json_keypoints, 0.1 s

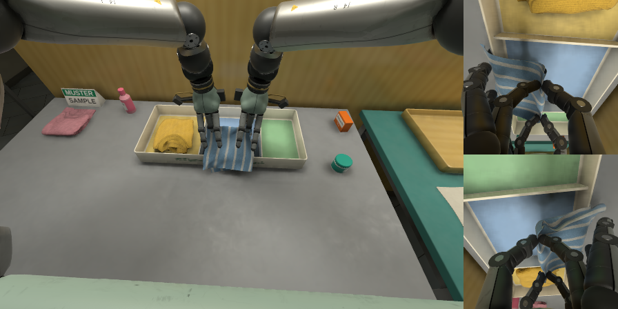R 595 -21 111, -1 14 -99, -100 2 1, 0, tips 0 -12 146, 23 87 142, 0 4 147, -23 78 145. L 593 84 114, 3 -14 -99, 100 -1 4, 0, tips 0 9 145, 23 -78 145, 0 -8 146, -23 -78 146. Base. Head 3 52. Camera 131 4 559, 61 3 -79, 5 -100 0
{"right": {"points": [596.5, -37.7, 229.4, 605.5, -21.2, 110.4, 585.5, -20.8, 110.7], "thumb": [0.0, -12.0, 145.8], "index": [23.0, 86.5, 141.7], "middle": [0.0, 4.4, 147.3], "ring": [-23.0, 78.1, 145.2]}, "left": {"points": [589.0, 100.1, 232.6, 603.1, 83.8, 114.1, 583.1, 84.0, 113.4], "thumb": [0.0, 9.5, 145.2], "index": [23.0, -77.7, 145.0], "middle": [0.0, -7.6, 146.2], "ring": [-23.0, -77.5, 145.5]}, "base": [0.0, 0.0, 0.000], "head": [0.051, 0.907]}

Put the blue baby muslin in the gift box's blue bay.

{"right": {"points": [617.2, -37.3, 217.1, 628.1, -20.7, 98.3, 608.1, -20.3, 98.2], "thumb": [0.0, 3.1, 138.9], "index": [23.0, 88.0, 140.9], "middle": [0.0, -16.4, 136.3], "ring": [-23.0, 77.8, 145.4]}, "left": {"points": [609.7, 100.0, 220.7, 625.9, 83.7, 102.5, 605.9, 83.9, 101.4], "thumb": [0.0, -3.7, 139.1], "index": [23.0, -77.8, 144.9], "middle": [0.0, 9.4, 138.1], "ring": [-23.0, -76.9, 145.3]}, "base": [0.1, 0.0, 0.000]}
